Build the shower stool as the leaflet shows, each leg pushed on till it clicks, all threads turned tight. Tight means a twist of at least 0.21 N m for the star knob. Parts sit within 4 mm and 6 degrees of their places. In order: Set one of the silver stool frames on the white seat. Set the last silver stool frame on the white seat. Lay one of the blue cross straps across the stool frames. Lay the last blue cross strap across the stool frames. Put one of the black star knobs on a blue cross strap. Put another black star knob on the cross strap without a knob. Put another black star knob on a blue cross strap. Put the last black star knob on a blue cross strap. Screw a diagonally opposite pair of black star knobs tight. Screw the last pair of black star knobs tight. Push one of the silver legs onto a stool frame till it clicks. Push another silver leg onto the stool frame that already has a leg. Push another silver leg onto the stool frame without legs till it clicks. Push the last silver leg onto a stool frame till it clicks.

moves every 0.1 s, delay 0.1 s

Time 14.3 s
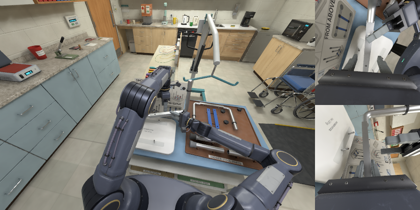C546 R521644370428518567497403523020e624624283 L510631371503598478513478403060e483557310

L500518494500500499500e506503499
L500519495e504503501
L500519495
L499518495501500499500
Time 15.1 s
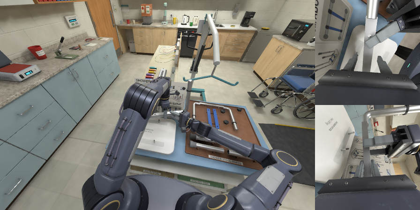C546 R521644370428518567497403523020e624624282 L510646367504598479513479403060e486558310

hold
L498499499500500500460
L498499499500500500460
L499499499500500500460
hold
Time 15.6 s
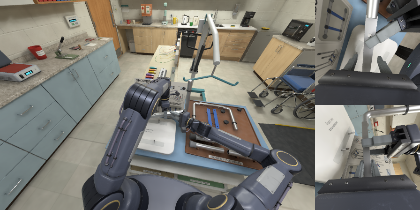C546 R521644370428518567497403523020e624624282 L510646367504598479513479403060e486558310

hold
L499500499500500500460
L499500499500500500468
hold
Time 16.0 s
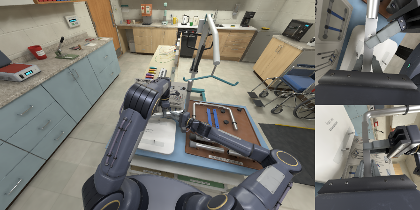C546 R521644370428518567497403523020e624624282 L510646367504598479513479403025e486558310

R499499499500500501500 L499499499
hold
hold
hold
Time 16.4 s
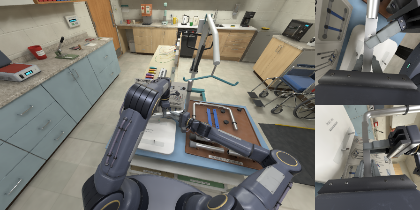C546 R521644370428518567497403523020e624624282 L510646367504598479513478403025e486559310

R499499500500500500526
hold
hold
R499499499
hold
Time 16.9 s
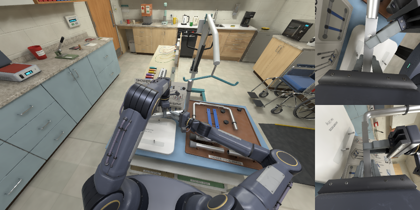C546 R521644370428518566497403523027e624624283 L510646367504598479513478403025e486559310

hold
R504498494
R514496486
R525492477499501501500
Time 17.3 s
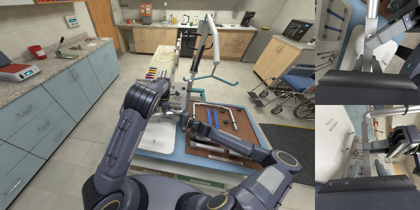C546 R522644369428518567497403523046e625624282 L510647367504598479513478403025e486559310

R534489471497504503500
R539485473495508506500 L495499505502501499500
R540483479494512509500 L487501516505502498500
R539482488493513510500 L475503525508504498500
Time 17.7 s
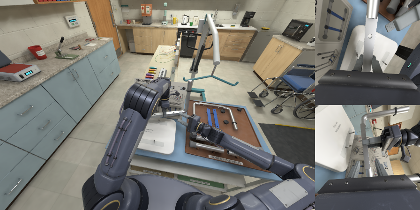C546 R535640359431518570503404527046e632618264 L510647368504598480512479403025e485559311

R539482494492514510500 L463503528511507499500
R540484500491514510500 L456507520511511500500
R540486503492514511500 L455514504509514501500
R542488507492514511500 L463520495507514502500
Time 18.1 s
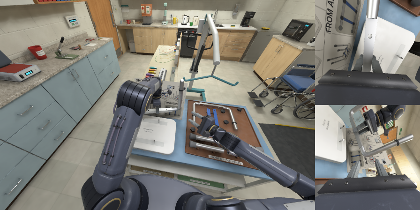C546 R552633356444517581524410536046e635615248 L496649378505600492501492400025e479557313

R542490509492514510500 L476524494505513503500
R542492511492514510500 L488522497503510503500
R542495513492514511500 L495517499501506502500
R543496514492514511500e499492495 L498510499500503501500
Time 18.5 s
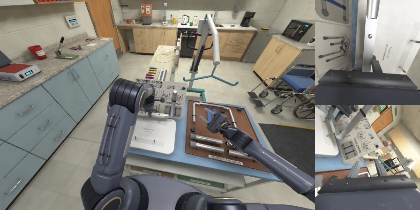C546 R570629360458520589545419539046e635609240 L486659377501600500482500402025e475556313

R541498514492514510500 L499503499
R541500515492514510500
R541501515492514510500
R541503515491514510500
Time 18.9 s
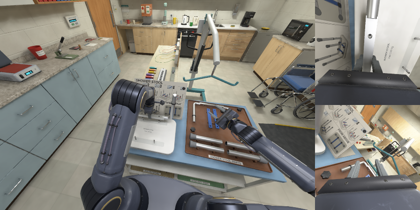C546 R589628366473525593565433537046e634605239 L485662377500600499480499402025e476557314

R540505516491514510500e498489510
R540506516492514510500
R540508516492514510500
R540509516492514510500
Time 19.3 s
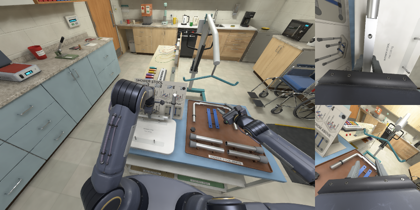C546 R607631373488534593581449529046e633599243 L485661377500600499480499402025e476557314

R539511516492514510500
R539513515491514510500
R539515515491514510500
R537517515492514510500
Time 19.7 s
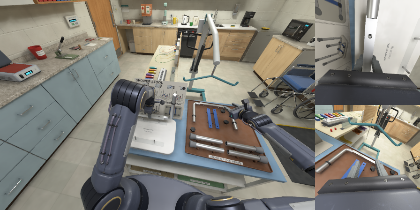C546 R624636380500545589592465517046e632597250 L485661377500600499480500402025e476557314

R538520515492514510500
R536523514491514511500
R534524513491514510500e496517529
R532528512491514510500e494518529
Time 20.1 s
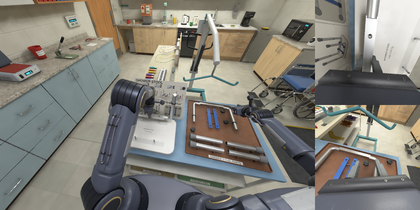C546 R640645386509556582598482501046e631602260 L485661377500600499480500402025e476557314

R530534512491514510500e492522532
R523534510493513508500
R515531507494510506500
R509526505495507505500
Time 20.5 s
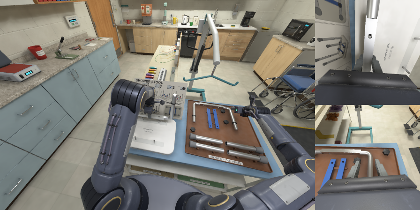C546 R653659391515568572598496483046e629611272 L485662377500600500480500402025e476557314

R504518503497505503500
R501510501
R499502500500501500500
R499499499
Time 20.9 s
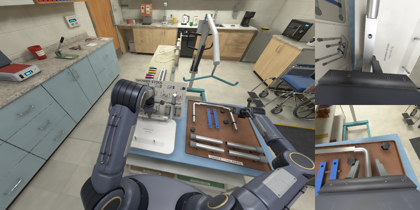C546 R656668393517572567597500476046e626615278 L485662377500600499480499402025e476557314

hold
R499499499
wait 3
L500503498501501500500
L500507497
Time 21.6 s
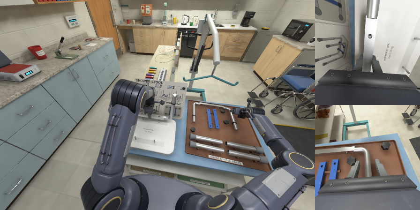C546 R656668393517572567597500476046e626615278 L485662377500600500480500402025e476557314

L500509497
L499509499
L499509500
L499509499
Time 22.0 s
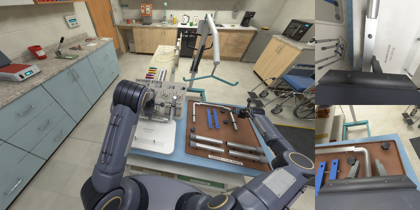C546 R656668393517572567597500476046e626615278 L485666377500600500479500402025e476558315

L499508499501500500500
L499507499
L499504499
hold
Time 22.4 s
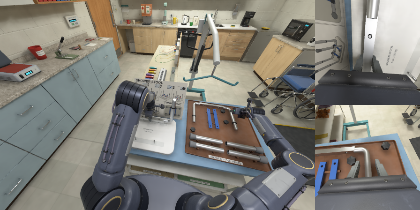C546 R656668393517572567597500476046e626615278 L486670377500600501479501402025e477560317

hold
hold
R501507500 L499504500
R503516502 L499510500
R503520504 L499512499
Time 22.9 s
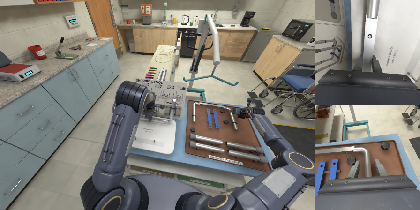C546 R656669393517572567597500476046e626616279 L486671377500600501479501402025e477561317

R502519504 L499510499500500500520
R500517503 L499505499
R500515503
R500508502 L499500499
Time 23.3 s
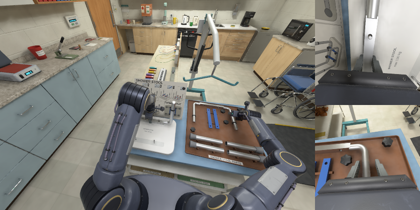C546 R657678395517572567597500476046e624622282 L486675377500600501479501402030e478563319

hold
hold
R499499499500500500460
R499499499500500500460
R499499499500500500460
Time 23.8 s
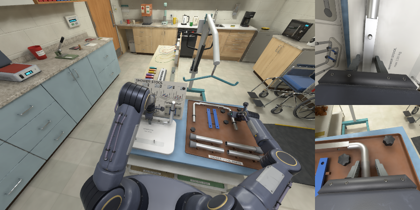C546 R658680396517572567597500476046e624624283 L486676377500600501479501402045e478563319

hold
R499499499500500500465
hold
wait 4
L499494499
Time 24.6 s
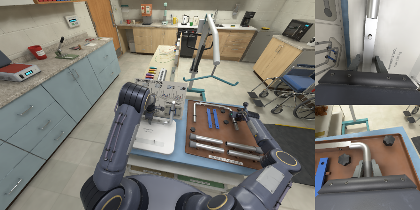C546 R658680396517572567597500476024e624624283 L486676377500600501479501402045e478563319

L499486499
L499477499
L499470500
L499471500
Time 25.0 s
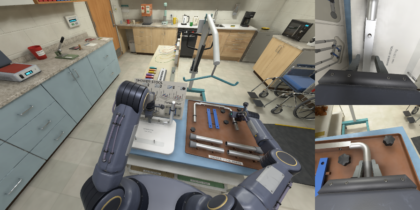C546 R658680396517572567597500476024e624624283 L486669376500600501479501402045e477560317

L499477499
L499486499499499500500
hold
L499499499
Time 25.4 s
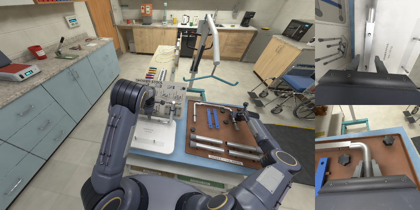C546 R658680396517572567597500476024e624624283 L486660377500600500480500402045e476556313

hold
hold
R499487499 L501490502506499495515
R498475498499499500500 L502480505512498491500
R491466493498497500500 L502474505514497489500
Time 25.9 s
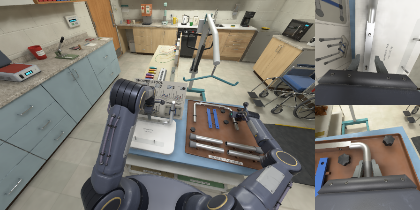C546 R658678395517572567597499476024e624621282 L486658377504600505481506402045e472552309

R483467485496495502500 L503474504515497489500
R476471474492492502500 L503475504516496489500
R470473466489489502500 L503476504516496489500
R465475461487488501500 L504475503516496488500
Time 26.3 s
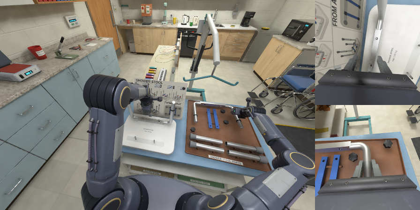C546 R652667390512577563599498483024e627613277 L487649379517595525487527405060e465546303

R463478459486490501500 L504475502515497488500
R462480459485492501500 L504473501515497489500
R462481460485493501500 L505472500516496489500
R460481460485495501500 L507470498516496489500
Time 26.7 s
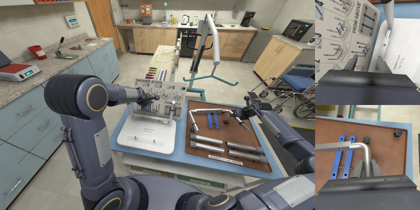C546 R638658374504588547600495499024e629599268 L490638381531583546499549413060e453540295

R459482460485497501500 L507469496516496489500
R458483462485499501500e493476495 L508467494516496489500
R456484463486500501500e492478498 L510463492516496490500
R455485466486502500500e490478501 L513460487516495491500
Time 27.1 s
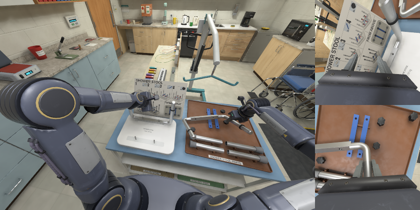C546 R619650355503597524600495506024e625584263 L494623379540561568515569429060e437538286

R453486467486504501500 L518457482516495491500
R451486471487506502500 L523458476513496493500
R449486472486507502500 L527461470511497496500
R448486475486509503500 L532473464506498500500
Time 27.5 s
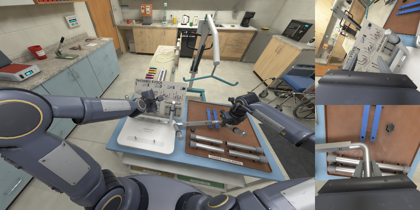C546 R602646344505600508600495501024e621577265 L501608373541543581527579445060e434537278

R448487478487510504500 L533488462502499504500
R446486481488512504500e487496521 L535506461497501508500
R448486484489513504500 L531522465493502512500
R455488489491511505500 L526532472490503514500
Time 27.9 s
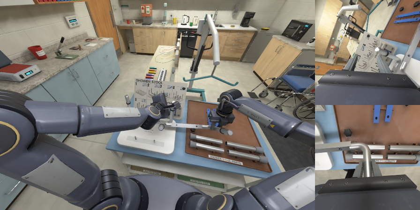C546 R578640334501599486599497483024e613572275 L516603355537543582521582447060e439535275

R465489493494508505500 L519536479489504514500
R476491496496505504500 L514536484488504514500e524501515
R484492498498503503500 L510534488487504514500
R492495499 L507532492487505514500
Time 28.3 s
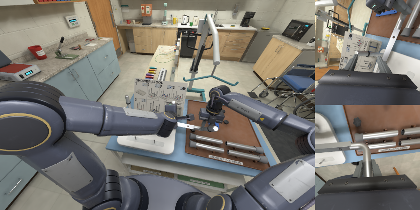C546 R565636331495597478596498473024e610571279 L524616347531561573504576436060e448535278

L505532493487505514500
L503530495488505513500
L502527497488504512500
L502521498491503508500
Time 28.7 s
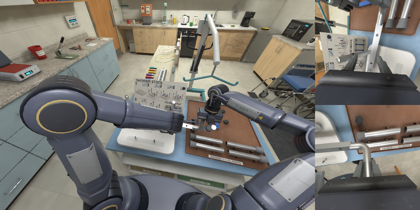C546 R564635331494597477596499472024e610571280 L526630345521578559484562423060e456537286

L501515499494503505500
L500508499497502503500
hold
hold
